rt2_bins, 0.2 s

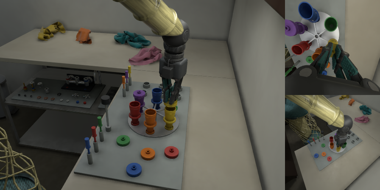R 798 -394 157, -1 0 -100, 53 -85 0, 11. Camera 392 -1030 627, 36 77 -53, 91 -42 0

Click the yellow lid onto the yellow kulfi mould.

0 129 126 124 128 128 128 255
